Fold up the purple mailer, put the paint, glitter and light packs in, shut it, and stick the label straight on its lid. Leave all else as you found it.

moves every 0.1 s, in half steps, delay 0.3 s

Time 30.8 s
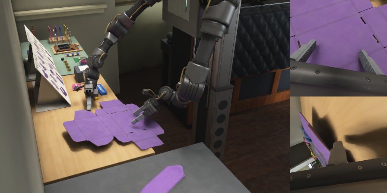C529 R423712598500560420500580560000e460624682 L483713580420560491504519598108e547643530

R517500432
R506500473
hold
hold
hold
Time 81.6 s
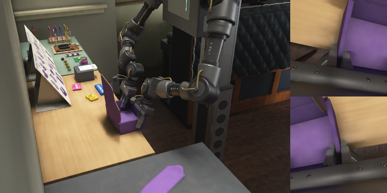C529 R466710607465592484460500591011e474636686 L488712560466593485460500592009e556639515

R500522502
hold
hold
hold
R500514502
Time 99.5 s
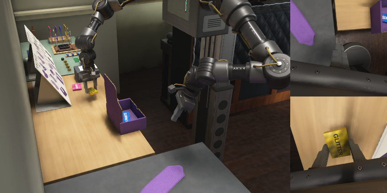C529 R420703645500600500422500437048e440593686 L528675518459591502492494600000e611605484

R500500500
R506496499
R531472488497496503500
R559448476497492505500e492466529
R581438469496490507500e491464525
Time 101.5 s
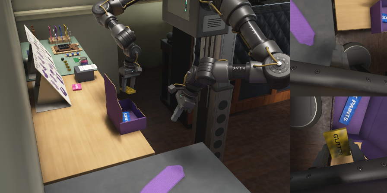C529 R476686606486599491431484429048e445594654 L528675518459591502492494600000e611605484

R504514390500512500500e554508420
R500524396500514500500
R495552429
R487580466
R483592492498500500500
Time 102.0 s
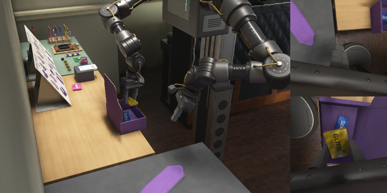C529 R479689579484598493426483435048e456593630 L528675518459591502492494600000e611605484

R484582499
R487562501
R492540500500500502514
R496520499
hold
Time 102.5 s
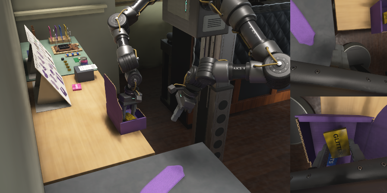C529 R476708571485599493424484438048e468605624 L528675518459591502492494600000e611605484

hold
hold
hold
R500500502
hold
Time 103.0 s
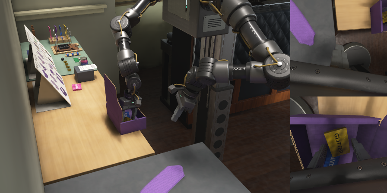C529 R476710571484598493424483438062e470606623 L528675518459591502492494600000e611605484

hold
R500500500
R504482501 L497482493503500505500
R509452504 L493448476508498510500
R511424515502500500500 L486422462509498514500
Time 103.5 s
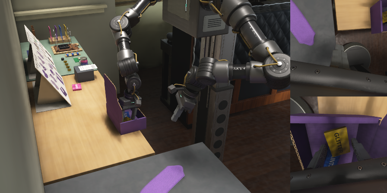C529 R476710571484598493424483438062e469606624 L528675518459591502492494600000e611605484

R508414530505502503500 L476410458511498515500
R514422548509504506500 L472412459510498512500
R531438562511504506500e483462494 L469414454506498510500
R554466569511504506500e497460475 L474418451502500502500
R570490571509502504500e511474468 L483418447495502495500e454354467
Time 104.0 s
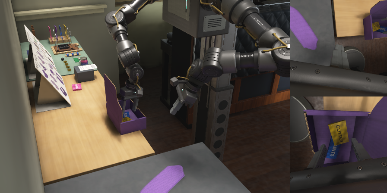C529 R478696575482598495424483438062e464601625 L525660511451587508492487599000e614589477

R575514570e521506480 L493418447491504486500e442350475
R575526570504500501500 L494412452487502483500
R572532571500500500500 L496430472489502483500
R570536571497500497500 L497458487
R569538570493498494500 L501488496497500495500
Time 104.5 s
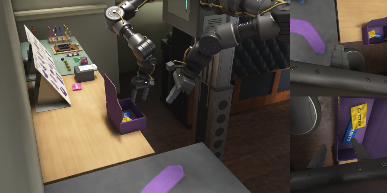C529 R494692592479598501423484438062e464596622 L521638497456589505492490599000e602550469

R567542568488496491500 L502500498
R552534552488496491500
R528520531
R506504510498498498500
R500500500
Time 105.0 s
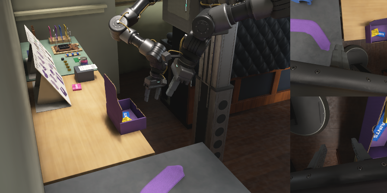C529 R510701609483598494423483438062e467609629 L521633495460591502492494599000e598541469

hold
hold
hold
hold
L500498502
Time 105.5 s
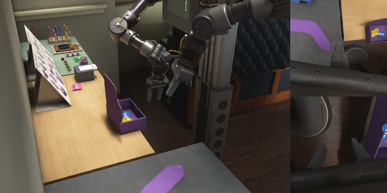C529 R510702610484598493424483438062e467610630 L520633495460591502492494599000e598541469

hold
hold
hold
R500502500 L500502500
R500510502e499506496 L500510502e504516501
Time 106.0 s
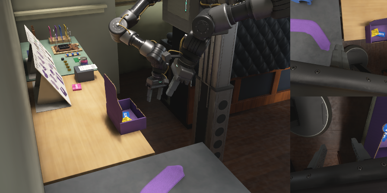C529 R510702610484598493424483438062e467610630 L520632496460591502492494599000e598541469

R500524502e499520496 L500524502e504530501
R500538500e499536496 L500538500e504542501
R500548498e500548500 L500548500e502546500
R500558500e501554504 L500558500e500554500
R500558500e501554504 L500558502e498554498
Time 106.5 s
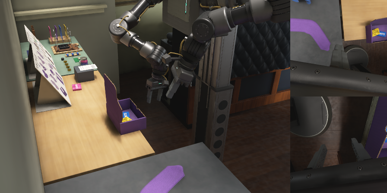C529 R510705610484598493424483438062e467612630 L521636496460591502492494599000e598544469

R500552502e502550502 L500550500e500550500
R500550500e500550502 L500550502e500548500
R500548502e500548502 L500548500e502548500
R500548500e500548502 L500550500e500548500
R500544500e500544500 L500542500e502544500
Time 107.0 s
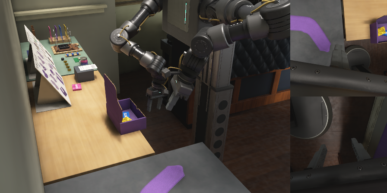C529 R510718610484598493424483438062e467624630 L521649495460591502492494599000e598556469

R500544500e500544500 L500544502e502544500
R500542500e500544498 L500542502e502544500
R500544500e500546500 L500546500e502546500
R500546500e500546500 L500544500e502544500
R500546502e500544500 L500546500e502544500
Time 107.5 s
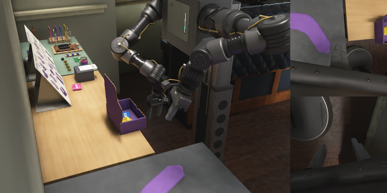C529 R510730610484598493424483438062e467636630 L521660496460591502492494599000e598567469

R500544502e500544500 L500544502e500544500
R500540500e498542498 L500540502e502542500
R500532500e497538493 L500532502e505538503
R500520500 L500520500e506524501
Le502510500
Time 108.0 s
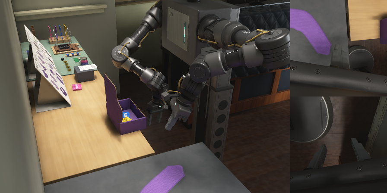C529 R510741610484598493424483438062e467647630 L521671496460591502492494599000e598579469

hold
hold
hold
hold
R478474524501498496500
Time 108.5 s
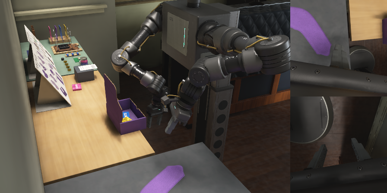C529 R510744610484598493424483438062e467652629 L521675496460591502492494599000e598584469

R454446549503496495500
R436430566504496493500
R436432568506496493500
R436434568506496493500
R434434565506494493500
R432436565506494491500e433422598
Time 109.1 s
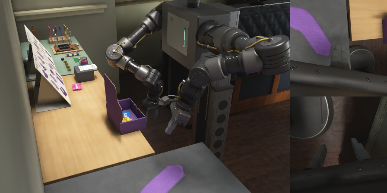C529 R504736617487599494424486436062e457645636 L521675495460591502492494599000e598584469

R428438566506496491511e439418609
R426446566506496491500
R424448565506498491500
R421454562506498491500
R415458559506500491500
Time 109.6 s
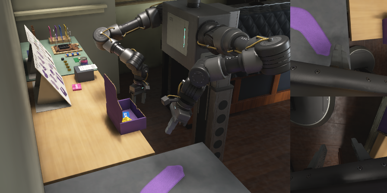C529 R485719635495600499427495432065e438624664 L521675496460591502492494599000e598584469

R412464556506502493500
R406466555505502495500
R404470553505504495500e510448586
R403472548503506497500
R400474546503508497500
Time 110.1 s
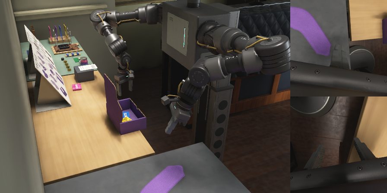C529 R465708649501600503427503432073e435609694 L521675496460591502492494599000e598584469

R398476545502508498500
R396476545502508498500
R398476545502510500500
R396478543500512500500
R399480541500512502500e505482513
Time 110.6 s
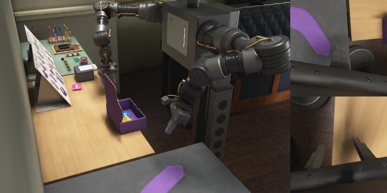C529 R441702661505600506424507436073e438600709 L521675496460591502492494599000e598584469

R397482541500514502500e501484504
R397482541499516504500e499488496
R395488540499518504500e495494487
R393496538497520505500
R399514529494526507500
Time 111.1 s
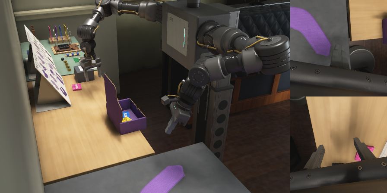C529 R418697670505600505418507443073e440597713 L521675496460591502492494599000e598584469

R411528523494530509500
R446526515496522507500
hold
hold
hold
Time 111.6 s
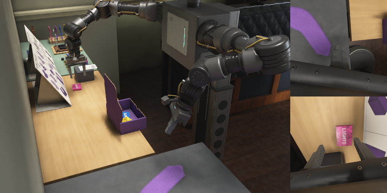C529 R393698678502600501408502460073e438600707 L521675496460591502492494599000e598584469

R500500498
R500522500500506500512
R503558503500516500500
R507580504500520500500
R505578503
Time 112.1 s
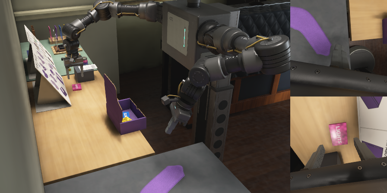C529 R391699679500600500407500464073e438602706 L521675496460591502492494599000e598584469

R502558500
R500538498
R500520500
hold
hold
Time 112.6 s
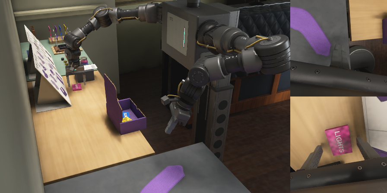C529 R391714679501600500404501473085e437612704 L520675496460591502492494599000e598584469

hold
R500500500500500500461
hold
hold
hold
hold
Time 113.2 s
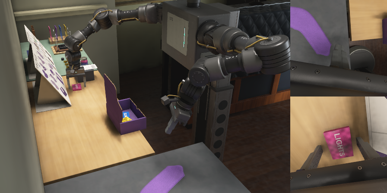C529 R391717679500600500404500473085e437614703 L521675496460591502492494599000e598584469

hold
hold
hold
R500490500500500500492
R500474500
R500448500
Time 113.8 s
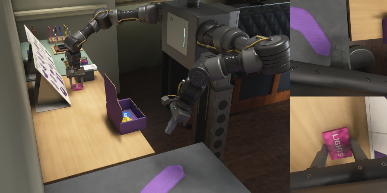C529 R391717679500600500404500473054e437614703 L521675496460591502492494599000e598584469

R500424500
R500426500e502448517
R502458500
hold
hold
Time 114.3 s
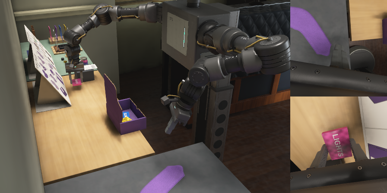C529 R391704679500600500404500473054e438605707 L521675496460591502492494599000e598584469

hold
hold
R500498500
R515484489500502500500
R540462468498504498500
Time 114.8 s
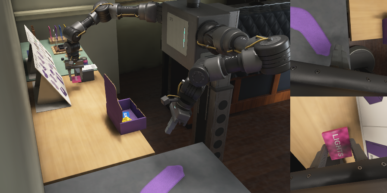C529 R391703679500600500404500473054e438604707 L520675496460591502492494599000e598584469

R564446451499504496500
R578444441497504493500
R585454439499504494500
R589466438499504494500e502478502
R591476438499504494500
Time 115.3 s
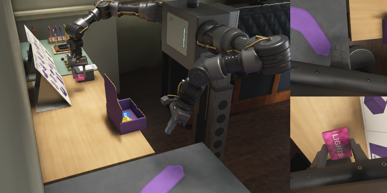C529 R400696673502600499403501475054e439600710 L520675496460591502492494599000e598584469

R593482439497506495500
R593488439499506496500
R596494437499506496500
R596496437499506496500
R594500435499508496500e487504456
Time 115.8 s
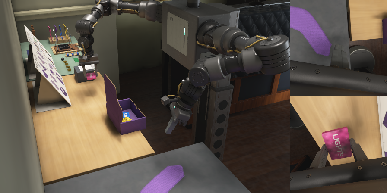C529 R424688657505600498402504480054e439596711 L521675496460591502492494599000e598584469

R594500435501508496500e484502441 Le500500500
R592500434500508498500e484506431
R591498432500508498500e485500421
R591502430500508498500e486486407
R586496427500508500500e493480390
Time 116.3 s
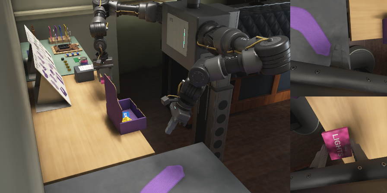C529 R444688643507600498401507485054e436597702 L521675496460591502492494599000e598585469

R582494424500510500500e498486389
R577492419502512500500
R568490413502512502500
R556494406501514504500
R539500398501516504500
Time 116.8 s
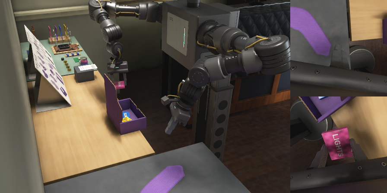C529 R467687623507600498400506494054e434595673 L521675496460591502492494599000e598584469

R513512396503518505500
R487526399503516507500
R474550421501512506500e525532434
R476578458499506504500e516548465
R485592486e507564485
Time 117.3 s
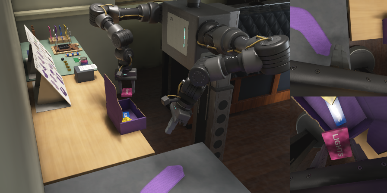C529 R475688601503600500400503506054e439596649 L521675496460591502492494599000e598584469

R488590499e505570497
R492572500e504556501
R494552501500500502500e504534499
R498532500500500502513e505522495
R498512500
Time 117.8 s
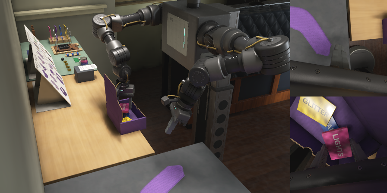C529 R471708593501600500401501510054e444610639 L520675496460591502492494599000e598584469

hold
hold
R500500502
hold
hold
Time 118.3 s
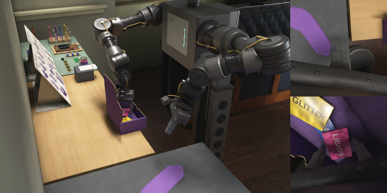C529 R470712592500600500401500510067e444613639 L521675496460591502492494599000e598584469

R504468501
R507434504
R516408501501504504500
R530410504503508507500e509418477
R553428518502502502500e514420474
R567454531499496496500e506444491
